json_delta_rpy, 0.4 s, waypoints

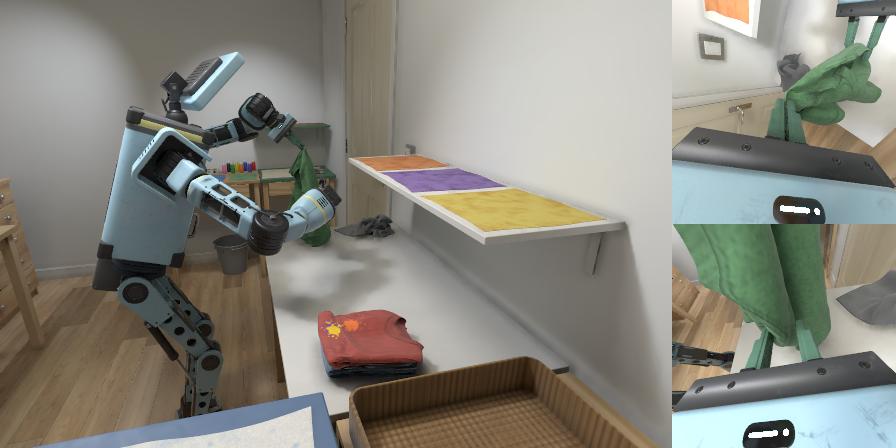R 508 -132 170, 8 88 -46, 100 -9 1, 32. L 507 -41 409, 70 -12 -70, -69 12 -71, 2. Base. Camera -20 -1428 598, 41 85 -33, 90 -44 -1

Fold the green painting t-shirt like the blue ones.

{"right": {"position": {"x": -0.2, "y": 1.9, "z": -0.5}, "grip": 0.22}, "left": {"position": {"x": -0.1, "y": -0.1, "z": 0.2}, "rotation": {"roll": 0.0, "pitch": -0.1, "yaw": 0.0}, "grip": 0.03}, "base": {"forward": 0.0, "left": -0.2, "turn_left": 0.0}}
